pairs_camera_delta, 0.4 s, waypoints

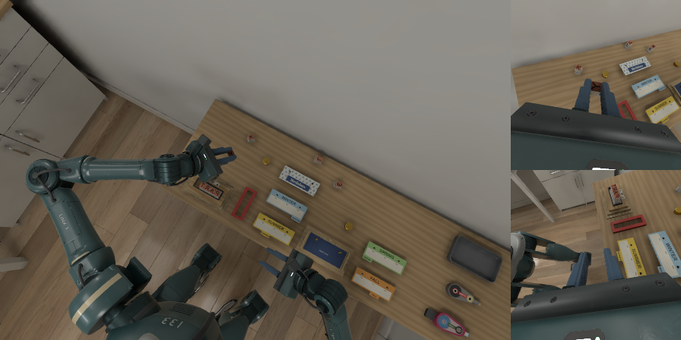R 35 246 854, -67 -23 71, 48 -86 18, 29. L -76 -46 902, 67 -21 71, 47 86 -19, 18. Base. Camera 1014, 0 -21 -98

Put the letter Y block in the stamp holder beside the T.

R: position x=+0 y=+0 z=+0 rotation rx=+0.0 ry=+0.1 rz=+0.0 | L: position x=-63 y=+32 z=-6 rotation rx=+0.0 ry=+6.1 rz=+27.8 grip=-8 | base forward=+0 left=+0 turn_left=+0.0
